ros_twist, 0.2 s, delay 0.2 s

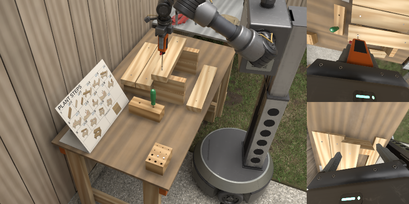R 427 -289 314, 1 0 -100, -97 -22 -1, 106. L 515 63 386, 1 0 -100, -24 -97 0, 42. Base. Camera 321 1453 1338, 12 -70 -70, -98 -17 0

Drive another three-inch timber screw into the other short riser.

right_twist: {linear: {x: 0.000, y: 0.000, z: 0.000}, angular: {x: 0.00, y: 0.00, z: 0.00}}
right_gripper: {position: 0.106}
left_twist: {linear: {x: -0.004, y: 0.003, z: -0.006}, angular: {x: 0.00, y: 0.00, z: 0.00}}
left_gripper: {position: 0.026}
cmd_vel: {linear: {x: 0.000, y: 0.000}, angular: {z: 0.00}}
